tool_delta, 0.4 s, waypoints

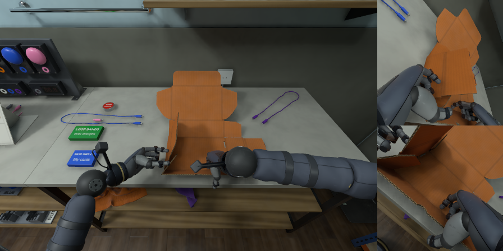R 81 542 292, -5 99 -12, -16 11 98, 44, tips 15 5 124, 15 85 125, 6 44 74, -10 40 66, -21 39 60. L -80 477 325, 98 14 10, 15 -37 -92, 39, tips 15 -10 125, 15 -85 125, 6 -44 74, -10 -40 65, -22 -39 59. Base. Head 10 45. Camera 563, 0 71 71, 100 0 0

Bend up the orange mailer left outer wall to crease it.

R499501510503499500509t499500500i501518498m500500500r500500500l500500500 L496503430513508489512t500506500i499487499m500500500r500500500l500500500 B500500500
